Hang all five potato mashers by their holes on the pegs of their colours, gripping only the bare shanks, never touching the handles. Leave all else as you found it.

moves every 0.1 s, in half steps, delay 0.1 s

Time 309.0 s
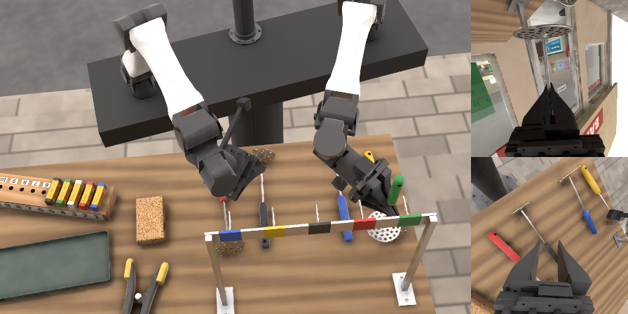C556 R494775429545589509571470436032 L559760388570519432569504572003

hold
L502504490
L505506489502500498500
L505508487
L507510485
L507512485
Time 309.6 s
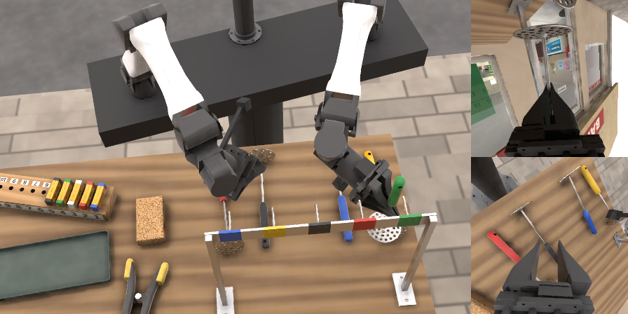C556 R494775429545589509571470436032 L559760388570520432569503572003

hold
L507510487
hold
hold
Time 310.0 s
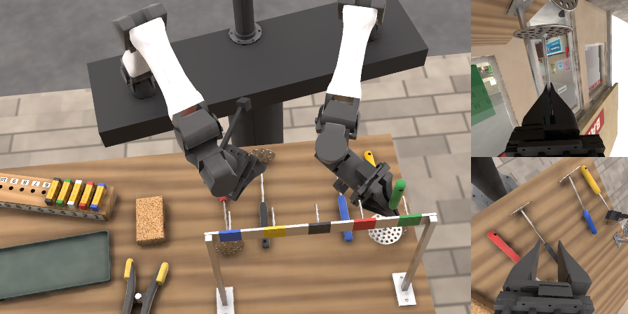C556 R494775429545589509571470436032 L560761387571520432569503572003

hold
L505504489
L505504485
L504506480
L506506475500500500500
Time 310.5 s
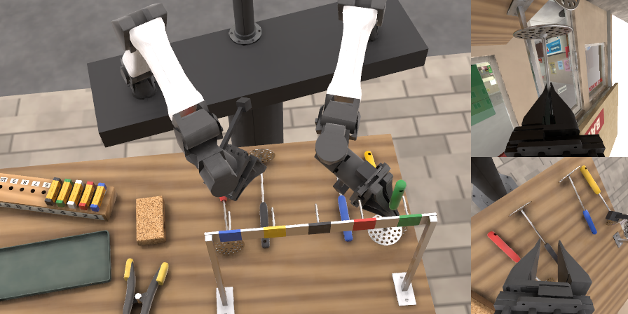C556 R494775429545589509571470436032 L560761386571520432569503572003

L504508472500500502500
L505510470497498503500
L507512471499494504500
L509512469500492502500
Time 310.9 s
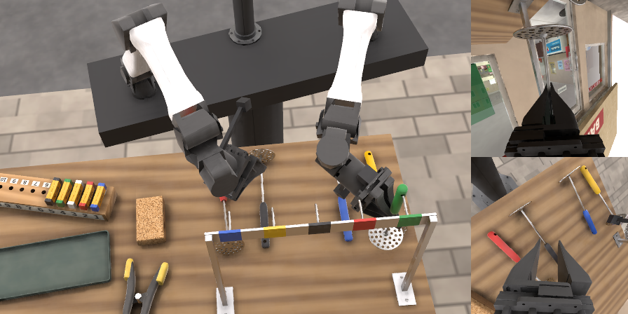C556 R494775429545589509571470436032 L560761384571519432569504572003

L509510469499490504500
L509506471
L511506480500492502500
hold
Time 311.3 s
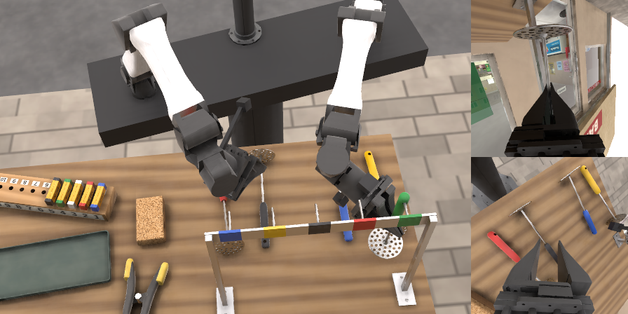C556 R494775429545589509571470436032 L559762379571520433568506573003

hold
hold
L512502492498494498500
L513500487499494496500
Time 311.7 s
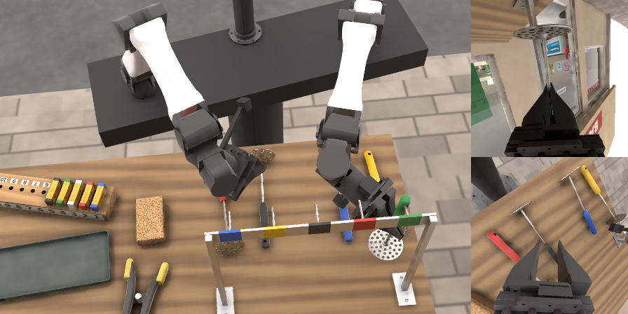C556 R494775429545589509571470436032 L560762379571521433567506574003

L514502476497492495500
L515504471495490495500
L517506471
L515506477
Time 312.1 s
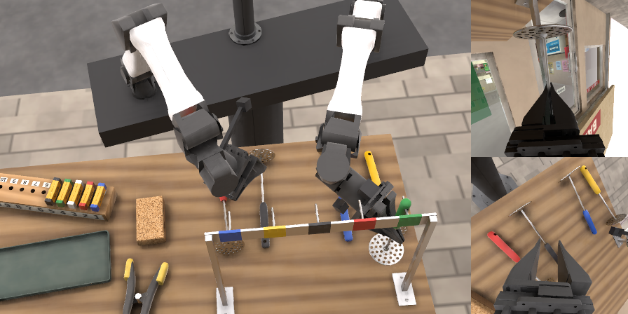C556 R494775429545589509571470436032 L560762376572519433567507574003

L516512485
L514516493503494495521
L513518497
L513518499505496495500
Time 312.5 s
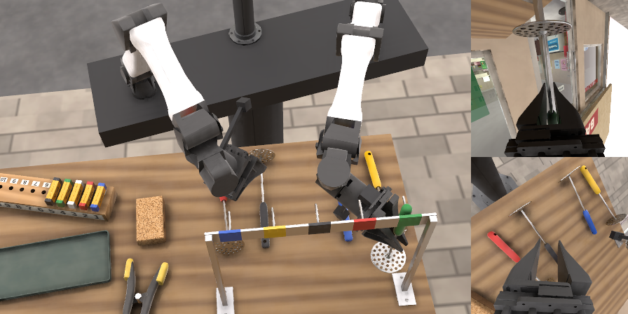C556 R494775429545589509571470436032 L560762374573517434566508575023

hold
L511522498
L511520498
hold
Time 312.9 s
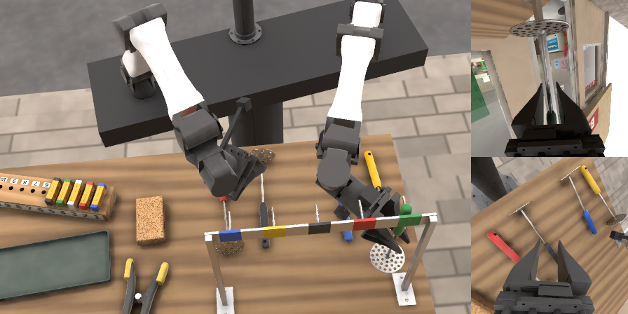C556 R494775429545589509571470436032 L560762374573517434566507575024

hold
hold
hold
hold
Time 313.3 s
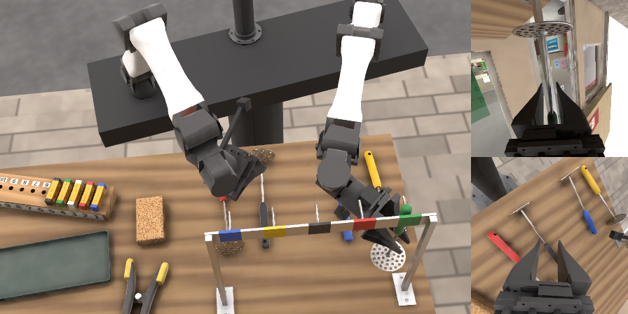C556 R494775429545589509571470436032 L560762374573517434566507575024

hold
hold
hold
hold
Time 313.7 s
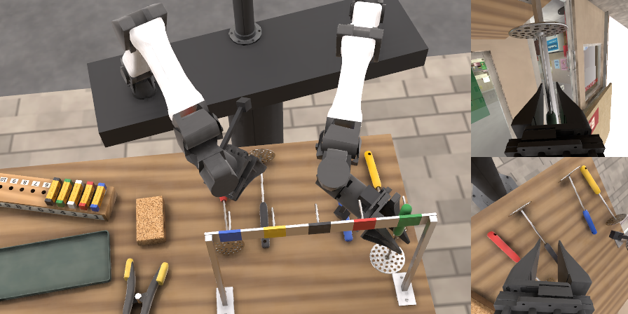C556 R494775428545589509571470436032 L560762374573517434566507575024

hold
hold
hold
hold
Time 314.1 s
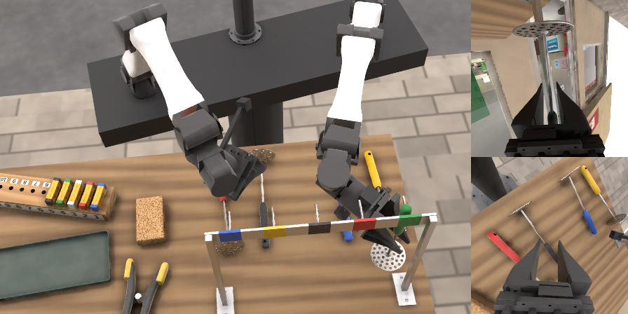C556 R494775428545589509571470436032 L560762374573517434566507575024

hold
hold
hold
hold
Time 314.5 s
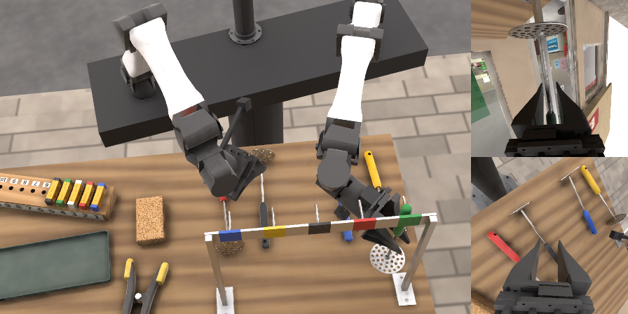C556 R494775428545589509571470436032 L560762374573517434566507575024

hold
hold
R500504500491492502500 L491494510500496500500
R497500503483484502500 L472474524493498503500
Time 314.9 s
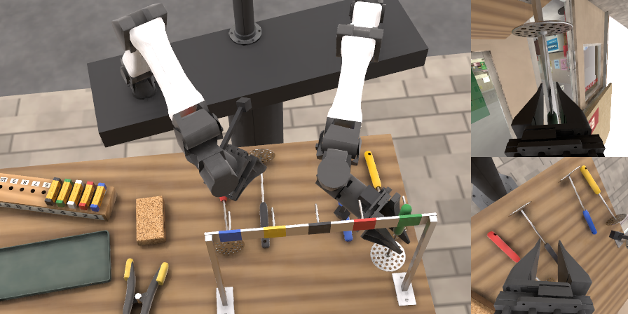C556 R494775428545589509571470436032 L560762374573517434566507575024

R496506507474474504500 L451462534486502509500
R495512511466464505500 L435456543478508514500
R496518516461458508500 L418442543470520524500
R496520516457452509500 L412428533462530532508
